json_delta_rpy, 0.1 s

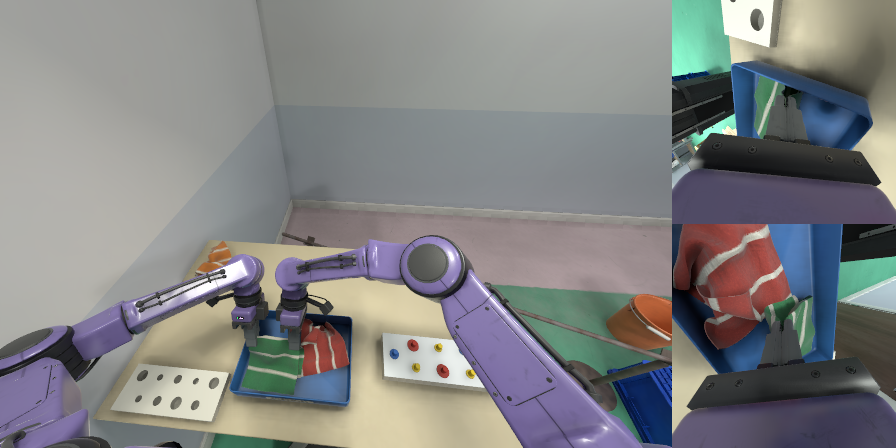R 339 128 878, -48 2 -88, -88 3 48, 4. L 341 245 877, -49 -2 -87, 87 -3 -49, 3. Base. Head 3 44. Camera 132 5 1536, 72 4 -70, 5 -100 0

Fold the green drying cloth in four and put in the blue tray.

{"right": {"position": {"x": 6.5, "y": -0.6, "z": -6.5}, "rotation": {"roll": -0.1, "pitch": -1.4, "yaw": -0.1}, "grip": 0.01}, "left": {"position": {"x": 5.9, "y": -0.2, "z": -6.4}, "rotation": {"roll": 0.3, "pitch": -1.3, "yaw": 0.0}, "grip": 0.02}}
